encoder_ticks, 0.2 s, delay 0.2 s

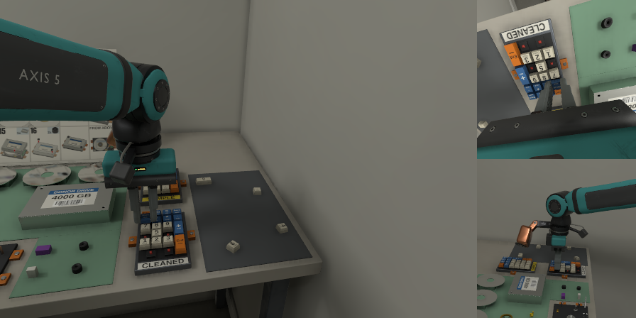R joints -22 -8 116 0 73 -28, 520 189 38, 0 0 -100, -77 64 0, 16. Camera 255 -191 379, 74 51 -45, 60 -80 7
1794,1952,3365,2049,2874,1726,16

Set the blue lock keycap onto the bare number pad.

1794,1953,3367,2048,2871,1726,31
